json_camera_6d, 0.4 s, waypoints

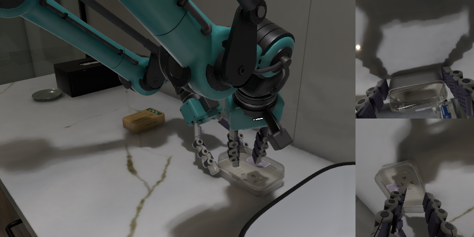R 130 69 660, 7 65 76, -99 15 -4, 31. L 117 94 782, 46 86 -22, 78 -27 56, 86. Camera 432, -3 -91 -41
{"right": {"position": [0.130, 0.069, 0.660], "rotation": [0.142, 0.746, -0.651, -0.988, 0.151, -0.042], "gripper": 0.031}, "left": {"position": [0.117, 0.094, 0.782], "rotation": [-0.421, 0.426, 0.801, 0.784, -0.274, 0.557], "gripper": 0.086}}

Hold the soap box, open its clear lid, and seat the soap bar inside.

{"right": {"position": [0.093, 0.090, 0.662], "rotation": [-0.354, 0.846, -0.399, -0.873, -0.145, 0.466], "gripper": 0.009}, "left": {"position": [0.117, 0.095, 0.783], "rotation": [-0.423, 0.425, 0.800, 0.782, -0.274, 0.560], "gripper": 0.076}}
